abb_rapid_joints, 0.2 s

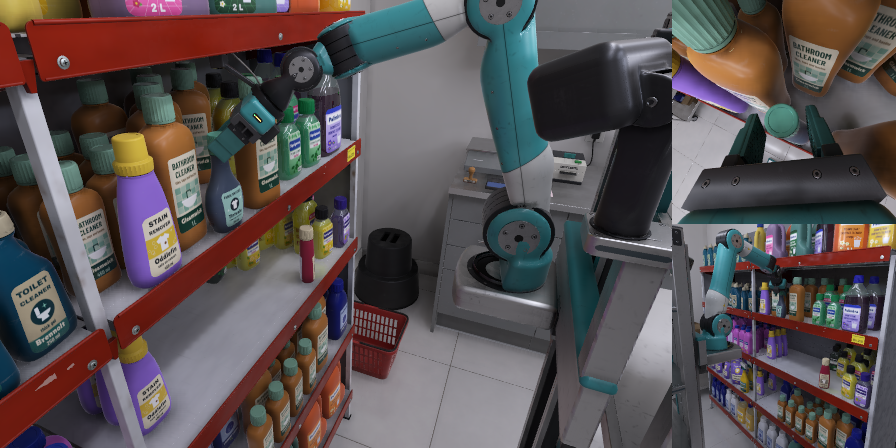R joints -7 8 107 -19 16 -11, 725 46 512, 65 40 -65, 52 -85 0, 51. Torso joints 931. Camera 259 630 730, 35 -82 -46, -92 -40 1
MoveAbsJ [-7.2,8.3,107.5,-19.0,16.3,-10.8], vmax, fine, tool0;
g_MoveTo 50.8;
Set_torso [931.3];

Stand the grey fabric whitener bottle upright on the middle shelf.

MoveAbsJ [-7.6,9.2,106.5,-18.6,16.1,-10.6], vmax, fine, tool0;
